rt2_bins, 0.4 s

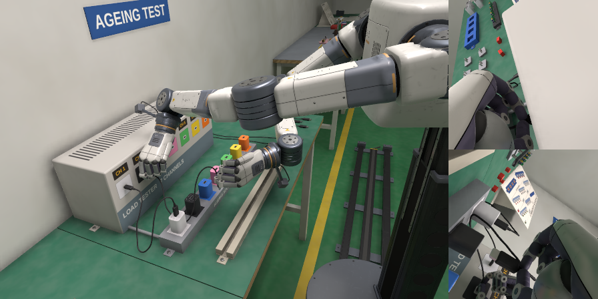R 527 126 147, 98 -15 -11, 15 99 0, 0, tips 17 38 106, 19 52 108, 6 45 63, -10 42 56, -22 42 51. L 710 116 125, 10 1 -99, -23 -97 -3, 0, tips 16 -38 107, 19 -52 108, 6 -46 62, -10 -43 56, -22 -42 51. Base. Camera 373 802 608, 15 -86 -49, -99 -14 -7

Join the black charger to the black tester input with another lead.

0 128 128 128 128 128 128 254 128 128 128 128 128 128 128 128 128 128 128 128 128 128 128 137 123 130 130 128 123 255 130 121 122 130 134 123 128 128 128 128 128 128 128 128 128 128 128 128
